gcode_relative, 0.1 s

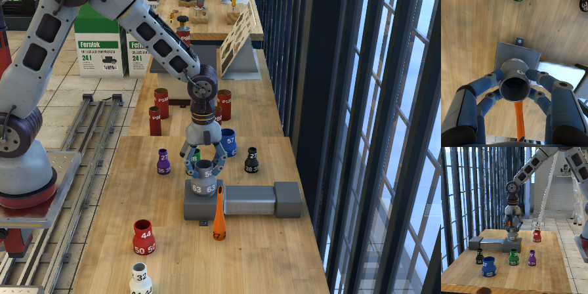R 789 14 134, 1 0 -100, 97 26 1, 36, tips 19 -25 147, 18 27 146, -18 26 146, -18 -25 146. Camera 831 -1172 896, 0 86 -50, 100 1 1

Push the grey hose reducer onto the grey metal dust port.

G91 G1 X-1.4 Y2.5 Z13.9 A0.0 B0.0 C0.0 S46.5
M100 (thumb) 0.0 -5.4 0.0
M100 (index) 0.0 4.3 0.0
M100 (middle) 0.0 4.2 0.0
M100 (ring) 0.0 -4.3 0.0
